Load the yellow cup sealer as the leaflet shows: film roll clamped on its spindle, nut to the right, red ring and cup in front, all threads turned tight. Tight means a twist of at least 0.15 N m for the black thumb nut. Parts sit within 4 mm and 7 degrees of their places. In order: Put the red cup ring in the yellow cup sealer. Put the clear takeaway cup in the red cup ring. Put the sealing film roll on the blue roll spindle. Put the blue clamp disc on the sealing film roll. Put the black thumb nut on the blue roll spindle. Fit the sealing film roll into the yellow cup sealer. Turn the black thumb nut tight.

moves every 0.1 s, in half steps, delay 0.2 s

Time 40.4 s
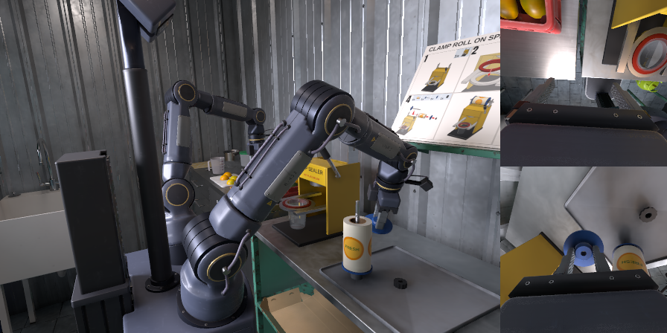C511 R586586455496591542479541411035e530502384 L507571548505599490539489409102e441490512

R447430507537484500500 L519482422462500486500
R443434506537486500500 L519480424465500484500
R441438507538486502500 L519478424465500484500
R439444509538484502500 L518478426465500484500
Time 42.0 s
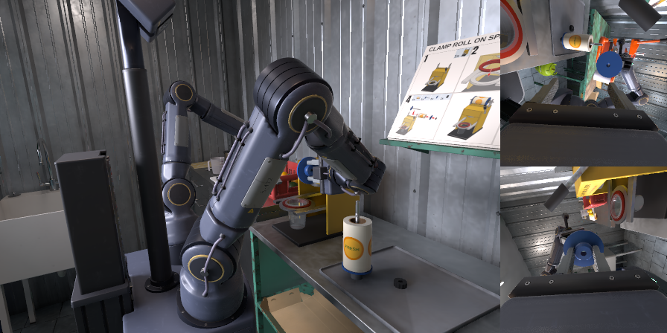C511 R538549462464509593500600490035e516499359 L524554488537536415514407467096e441491514

L515476434467500484500
R496498499 L513478441469500485500
L510482453474500490500
L504488472485500495500
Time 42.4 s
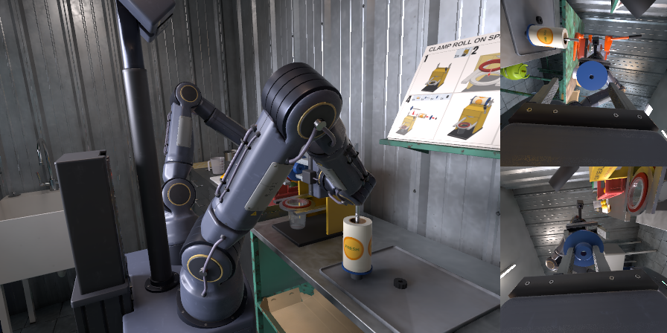C511 R533547463461500592500600500035e518500359 L528549474540510409504401490096e447492516

L500494490
hold
R498498500 L498498500
hold
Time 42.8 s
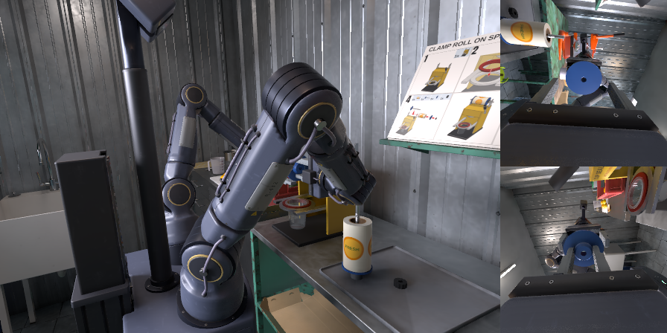C511 R533547463461500592500600500035e518500359 L530547469540500408500400500096e449493517

hold
hold
R498500502
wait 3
R496498499 L504500482
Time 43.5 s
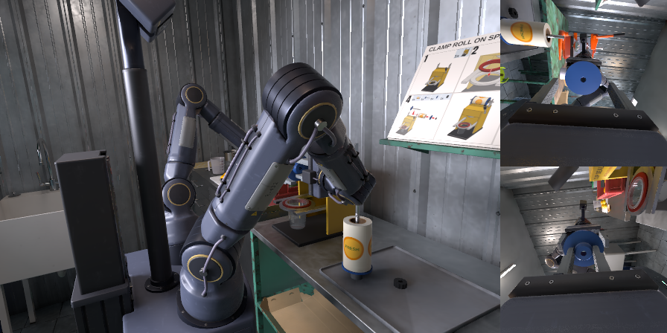C511 R533547463461500592500600500035e518500359 L530547469540500408500400500096e449493517

L511500468
L515500460
L511498468
L506498481
R498498500 L500498492
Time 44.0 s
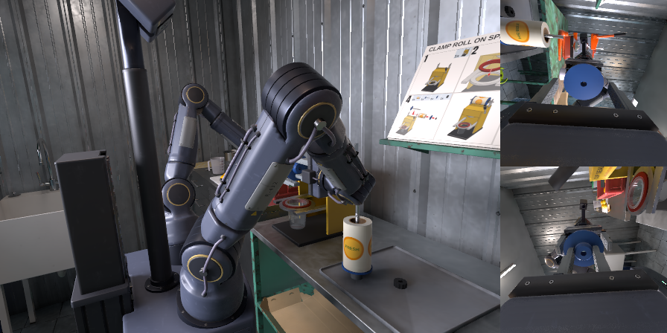C511 R532547463461500592500600500035e518500359 L532547463540500408500400500096e452493516

hold
L498500500500500498493
hold
L498498500498500500493
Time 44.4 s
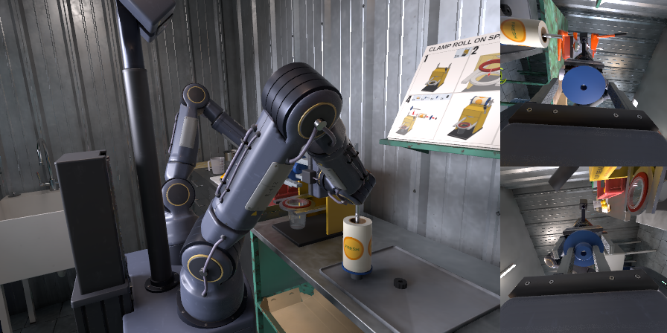C511 R532547463461500592500600500035e518500359 L533547462540500408500400500096e452493516

hold
hold
L498500500502500500493
hold
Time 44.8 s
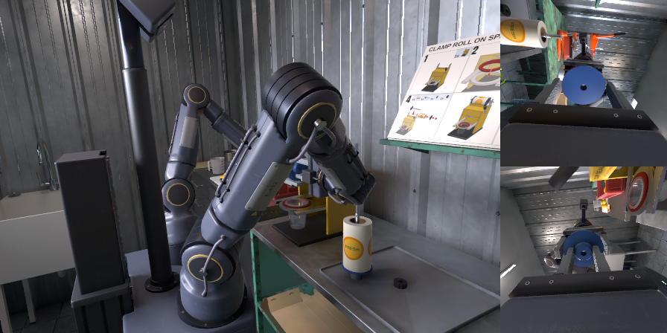C511 R532547463461500592500600500035e518500359 L533547462540499408500400501089e452493516

L498498502500500500493
hold
L498500500500500500493
hold
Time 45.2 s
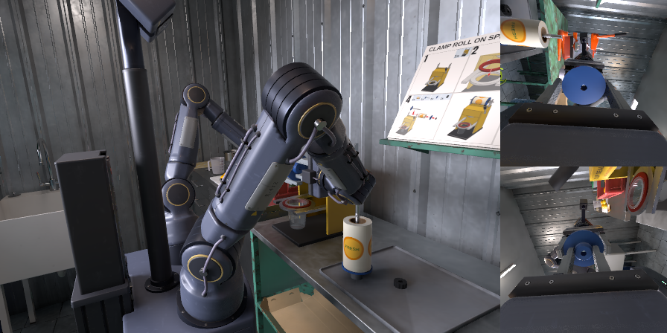C511 R532547463461500592500600500035e518500359 L533547462540500408500400500082e452493516

L498498500500500500493
L498498500
L498498500500500498493
hold
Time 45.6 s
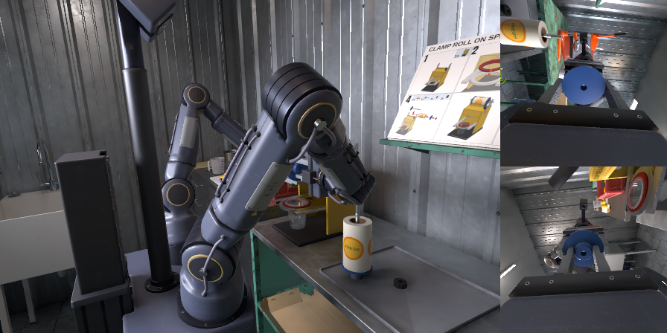C511 R532547463461500592500600500035e518500359 L533547462540500408500400500079e452493516

L498500500500500500493
hold
hold
R498498500502498500500
R498498500502498500513
